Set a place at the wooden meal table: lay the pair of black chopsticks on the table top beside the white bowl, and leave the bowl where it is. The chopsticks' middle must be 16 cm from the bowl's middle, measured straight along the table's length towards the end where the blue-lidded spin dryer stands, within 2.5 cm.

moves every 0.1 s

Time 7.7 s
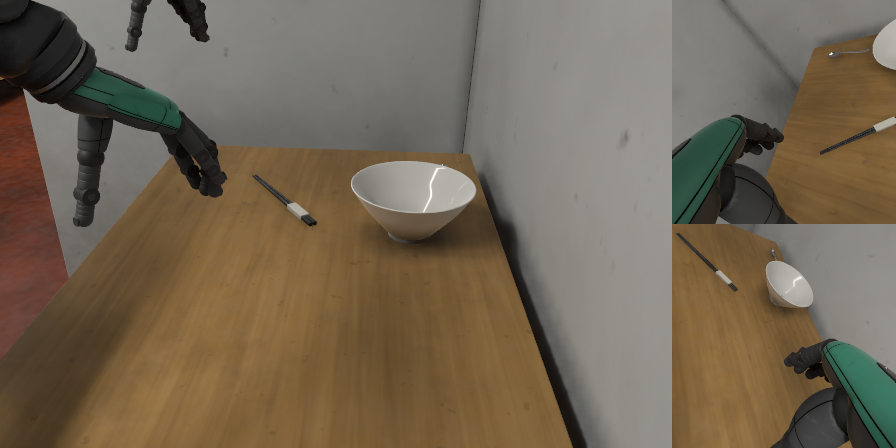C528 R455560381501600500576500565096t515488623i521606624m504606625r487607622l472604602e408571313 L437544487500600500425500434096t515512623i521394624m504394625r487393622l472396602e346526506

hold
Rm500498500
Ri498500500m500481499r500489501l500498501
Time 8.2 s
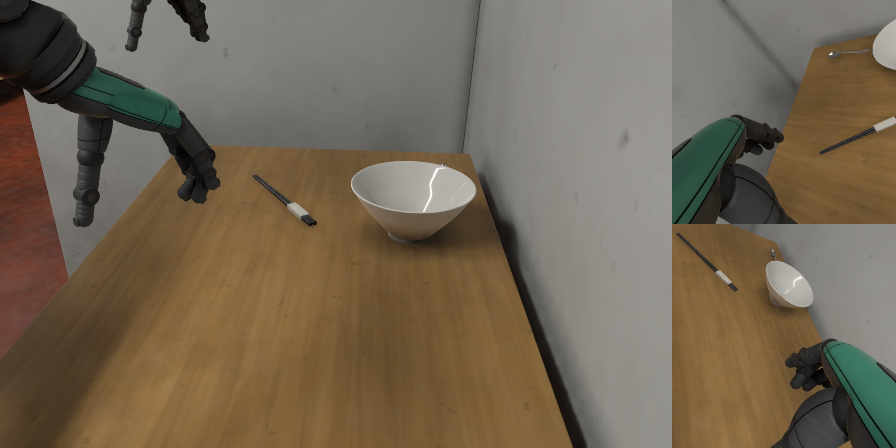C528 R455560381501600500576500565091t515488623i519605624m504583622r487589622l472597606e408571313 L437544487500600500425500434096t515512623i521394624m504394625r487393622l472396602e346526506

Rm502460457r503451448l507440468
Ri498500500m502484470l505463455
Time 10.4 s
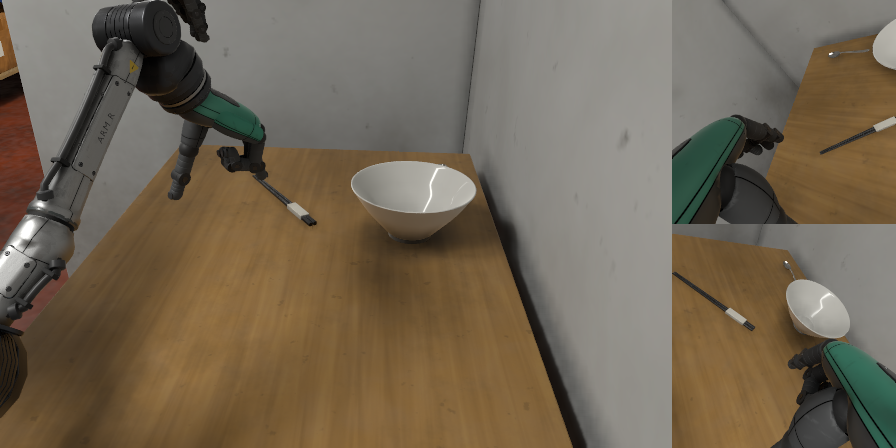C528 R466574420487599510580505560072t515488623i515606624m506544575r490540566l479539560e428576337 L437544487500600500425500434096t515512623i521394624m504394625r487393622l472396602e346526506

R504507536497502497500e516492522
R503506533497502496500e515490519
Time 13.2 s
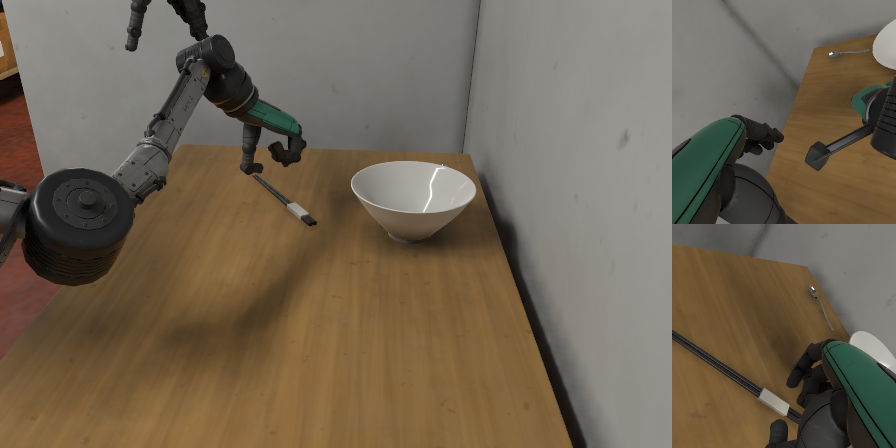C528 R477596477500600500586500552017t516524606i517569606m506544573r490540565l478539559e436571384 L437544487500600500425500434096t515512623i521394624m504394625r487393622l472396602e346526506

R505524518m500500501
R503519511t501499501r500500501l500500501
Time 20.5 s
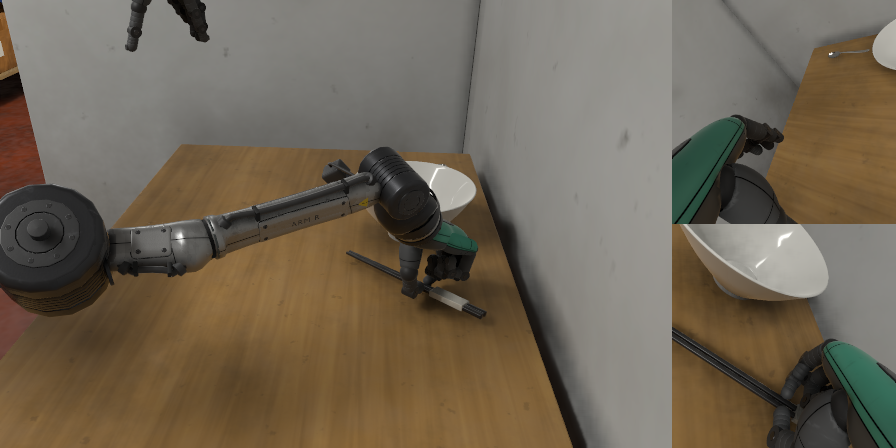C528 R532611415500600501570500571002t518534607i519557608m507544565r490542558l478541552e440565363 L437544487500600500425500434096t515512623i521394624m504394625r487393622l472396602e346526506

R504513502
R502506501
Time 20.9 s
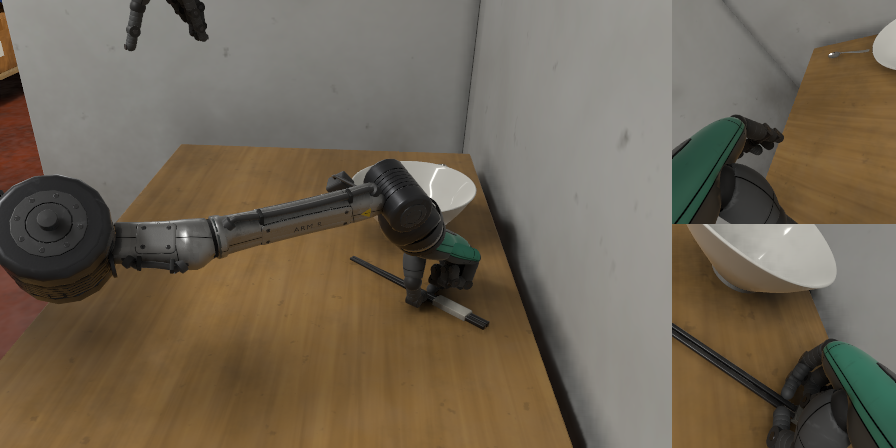C528 R533614415501600500570499572002t518533607i519557607m507544565r490542558l478541552e440565366 L437544487500600500425500434096t515512623i521394624m504394625r487393622l472396602e346526506

hold
R499502500t500503499i501497499
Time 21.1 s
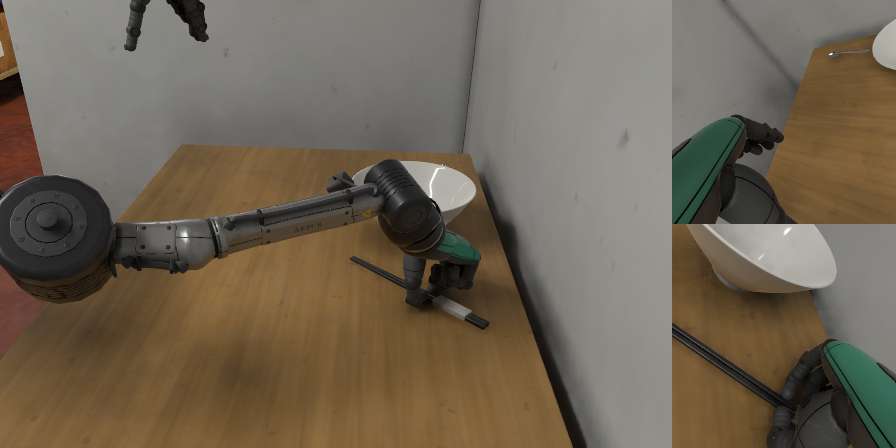C528 R533614415501600500570499572002t518533607i519557607m507544565r490542558l478541552e440565366 L437544486500600500425500434096t515512623i521394624m504394625r487393622l472396602e346526506

R499501500t500501500i500499500 L501500500
Rt500499500i500501500
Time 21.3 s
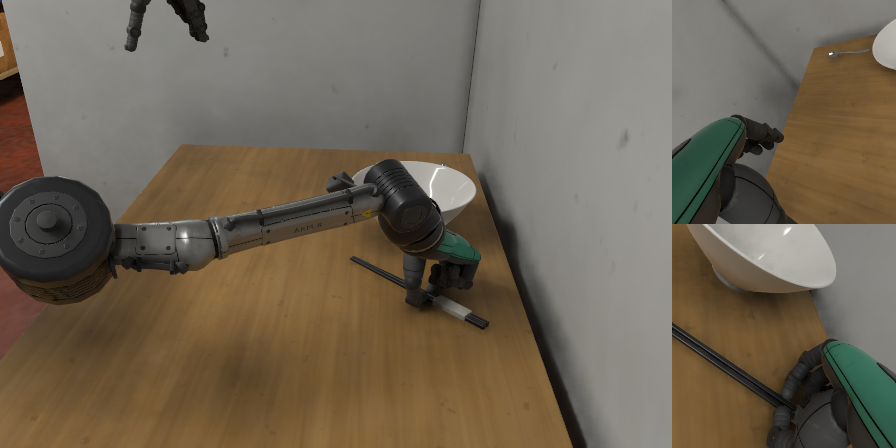C528 R533614415501600500570499572002t518533607i519557608m507544565r490542558l478541552e440565365 L437544487500600500425500434096t515512623i521394624m504394625r487393622l472396602e346526506

R500500501t500498500
R500494500t500497500i500502500
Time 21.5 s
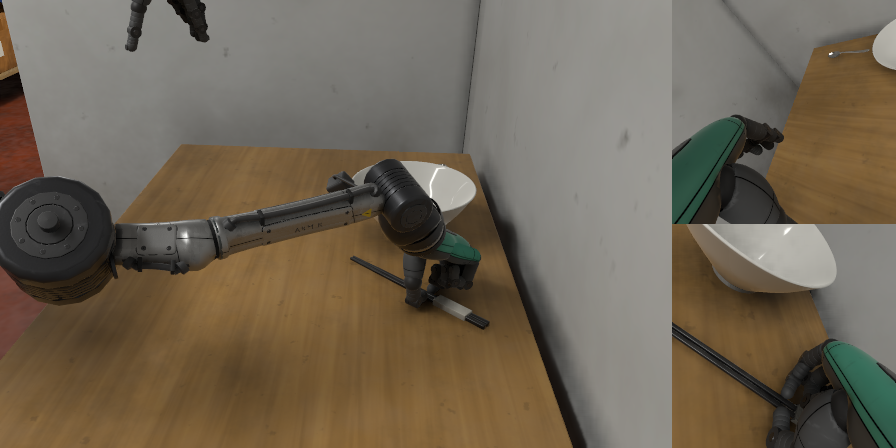C528 R533614415500600500570500572003t518533607i519557607m507544565r490542558l478541552e440565366 L437544487500600500425500434096t515512623i521394624m504394625r487393622l472396602e346526506

R499485499t500499500i500501500
R500474496t500497500i499505500m500500502r500499502l500500501
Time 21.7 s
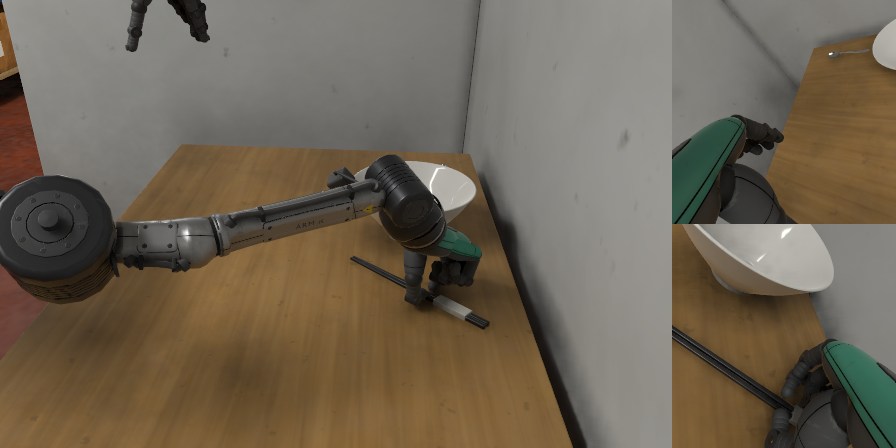C528 R533613415500600500570500572005t518531607i519558607m507544565r490542558l478541552e440564365 L437544487500600500425500434096t515512623i521394624m504394625r487393622l472396602e346526506

R500466492t499492501i498510500m500499505r500498503l500499504
R500459487t499489500i498515500m500500506r500497504l500499503
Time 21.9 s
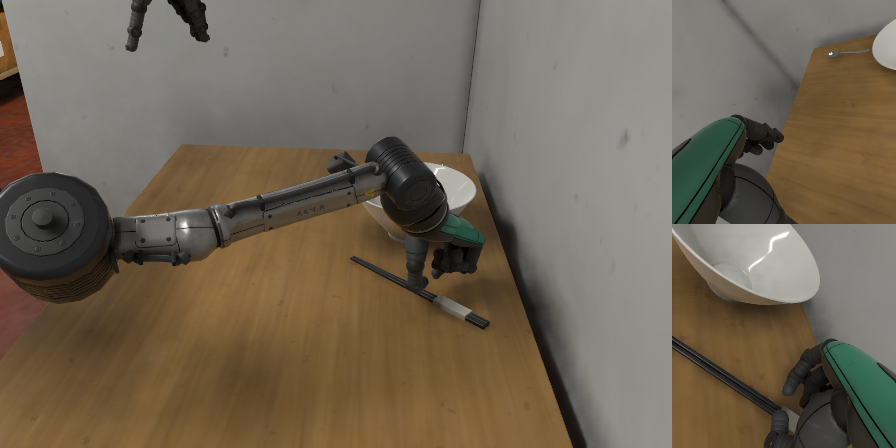C528 R533606414500600500570500572011t518528607i518563607m507544567r490541559l478541554e441563363 L437544486500600500425500434096t515512623i521394624m504394625r487393622l472396602e346526506

R500456483t498487503i498517502m500500506r500498503e502483484
R500457481t497487506i498514506m500500504r500500502l500500502
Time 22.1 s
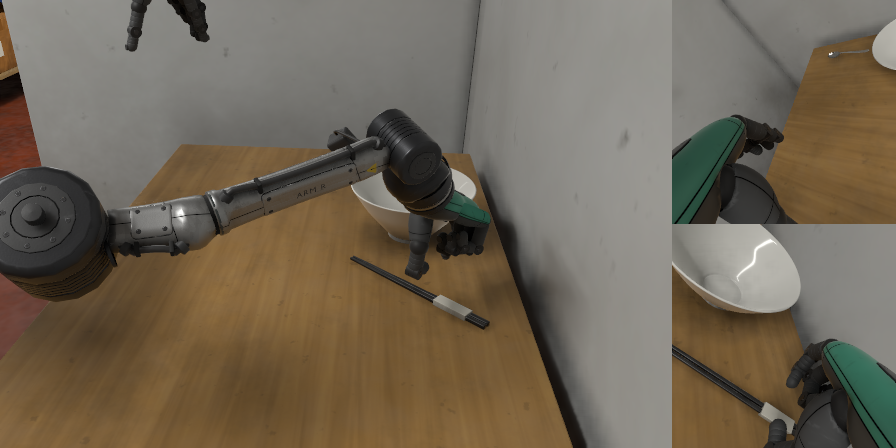C528 R533599411501600500570500572021t517522607i517571608m507544570r490539561l478540555e441560360 L437544486500600500425500434096t515512623i521394624m504394625r487393622l472396602e346526506

R500462482t498492504m500500503r500500502
R499470486t498496502r500500502
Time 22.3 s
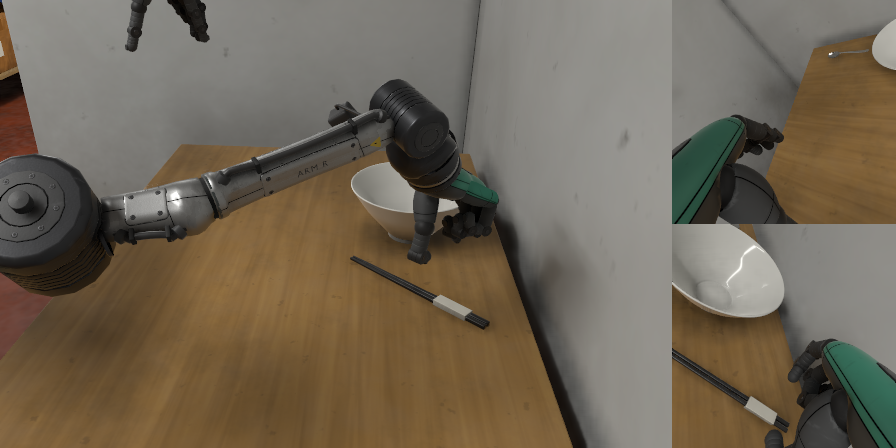C528 R534589407501600500570500572036t515512612i515582613m507544573r490539563l478540557e442556358 L437544486500600500425500434096t515512623i521394624m504394625r487393622l472396602e346526506

R500478490r500500502l501500502
R500487494t501500500
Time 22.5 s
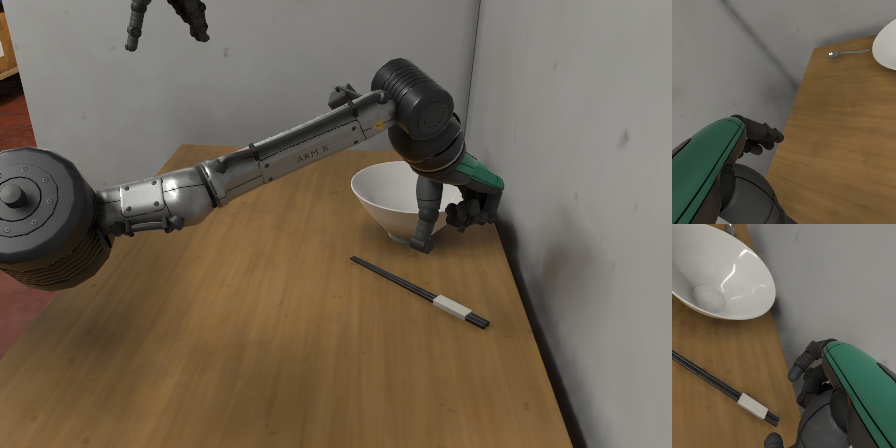C528 R534585405500600500570500572037t514511612i515582613m506544574r490539564l478540557e442555357 L437544486500600500425500434096t515512623i521394624m504394625r487393622l472396602e346526506

Rr500501501
Rt501500500r500501501l500499501
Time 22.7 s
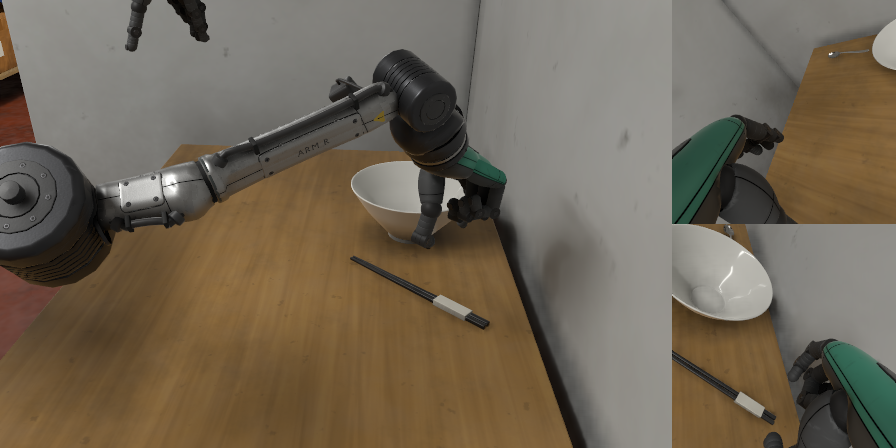C528 R534583404500600500570500572037t515512612i515582613m506544574r490540565l479540558e442554357 L437544486500600500425500434096t515512623i521394624m504394625r487393622l472396602e346526506

Rr500501501
hold
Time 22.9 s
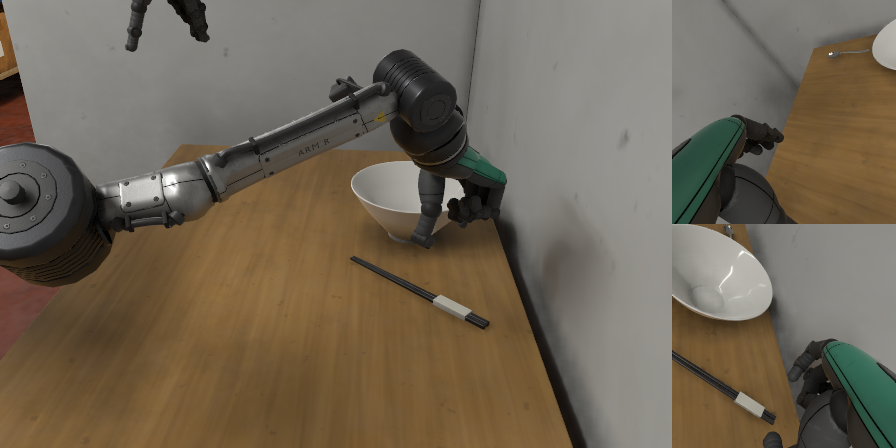C528 R534583404500600500570500572037t515511612i515582613m506544574r490540565l478539559e442554357 L437544486500600500425500434096t515512623i521394624m504394625r487393622l472396602e346526506

hold
hold
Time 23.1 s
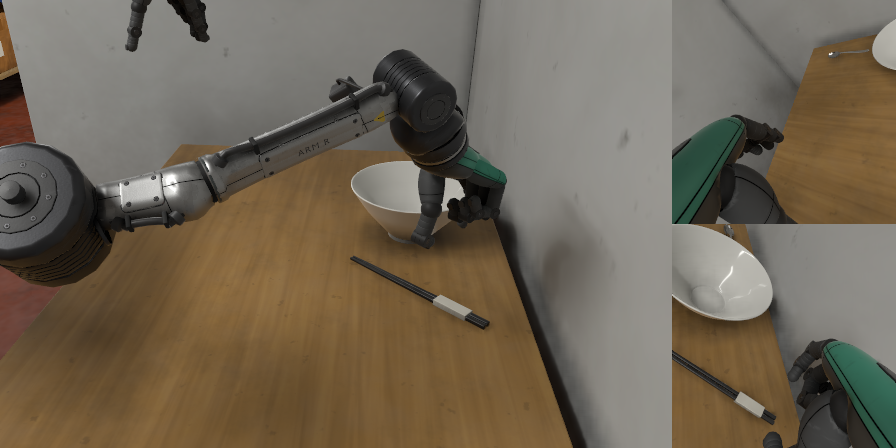C528 R534583404500600500570500572037t515511612i515582613m506544574r490540566l478539559e442554357 L437544486500600500425500434096t515512623i521394624m504394625r487393622l472396602e346526506

hold
hold
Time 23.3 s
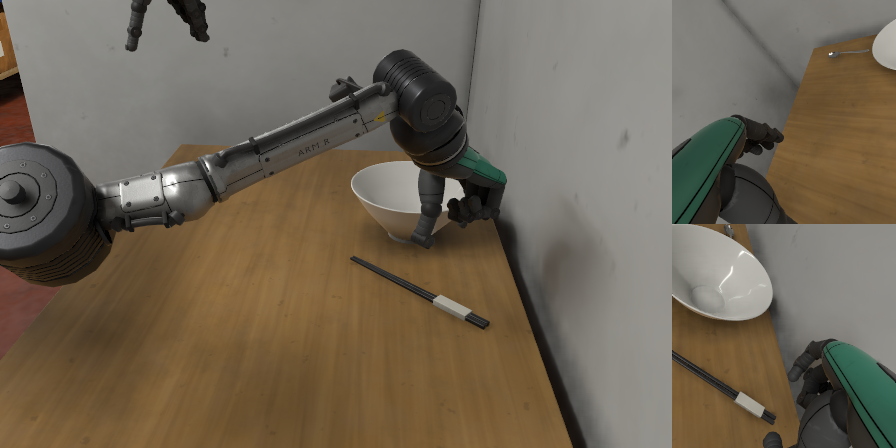C528 R534583404500600500570500572037t515511612i515582613m506544574r490540566l478539559e442554357 L437544486500600500425500434096t515512623i521394624m504394625r487393622l472396602e346526506

done
